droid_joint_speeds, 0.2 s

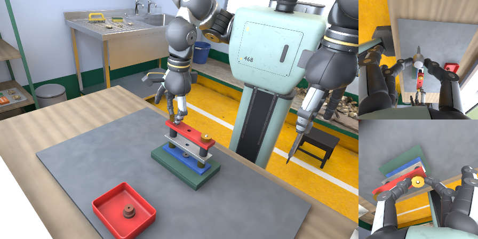R joints 129 23 -120 105 -67 31 -71, 510 -113 166, 0 0 -100, -50 -87 0, 24, tips 0 -23 145, 23 91 138, 0 19 147, -23 91 138. L joints 148 28 -131 99 -75 47 -39, 518 213 296, 1 -1 -100, 99 -13 1, 20, tips 0 20 144, 23 -78 145, 0 -18 146, -23 -78 145. Torso joints 673. Base. Camera 998 221 532, -71 -46 -54, -59 81 8

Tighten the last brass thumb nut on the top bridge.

[-0.08, 0.05, 0.10, -0.01, -0.10, -0.04, 2.18, 0.93, 0.000, 0.000, 0.000, 0.000, -0.023, 0.016, 0.000, 0.000, 0.000, 0.000, -0.023, 0.011, 0.00, 0.00, 0.00, 0.00, 0.00, 0.00, 0.00, 0.96, 0.000, 0.000, 0.000, 0.000, 0.000, 0.000, 0.000, 0.000, 0.000, 0.000, 0.000, 0.000, 0.000, 0.000, 0.000, 0.00]
